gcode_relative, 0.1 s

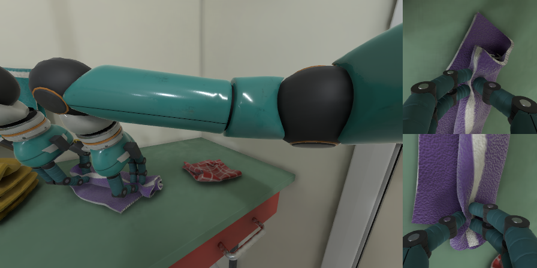R 523 61 894, 44 -14 -89, 84 -27 46, 2, tips 0 -13 145, 12 7 147, -12 5 147. L 576 198 901, 43 -15 -89, 84 -28 46, 1, tips 0 13 146, 12 -5 147, -12 -6 147. Base. Head -14 14. Camera 199 -23 1088, 94 -24 -24, -24 -97 0

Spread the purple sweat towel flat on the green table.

T1 G91 G1 X-0.4 Y0.1 Z-0.2 A0.6 B2.4 C0.0 S0.0
T1 M100 (thumb) 0.0 -7.2 1.9
T1 M100 (index) 0.0 8.6 1.8
T1 M100 (middle) 0.0 8.8 1.4
T2 G91 G1 X0.8 Y0.1 Z-0.1 A1.0 B1.8 C0.0 S0.0
T2 M100 (thumb) 0.0 7.2 1.6
T2 M100 (index) 0.0 -7.5 1.9
T2 M100 (middle) 0.0 -7.4 1.2
